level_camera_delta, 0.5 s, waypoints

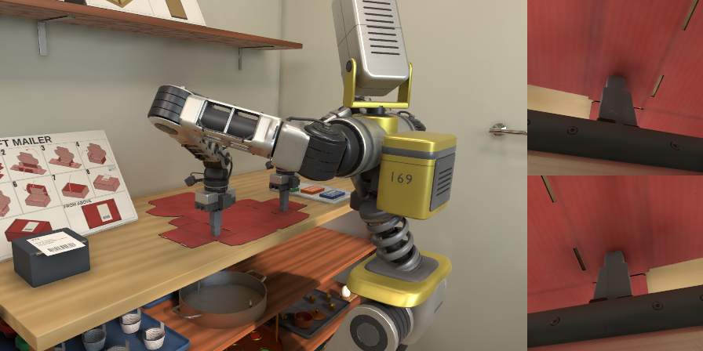R 80 399 1326, 0 100 1, 63 -1 77, 0. L -122 399 1082, -1 100 2, 64 -1 77, 0. Base. Camera 1274, 1 21 98, 100 -3 0

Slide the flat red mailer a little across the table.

R493493487499500499500 L486494479498500499500 B500500500
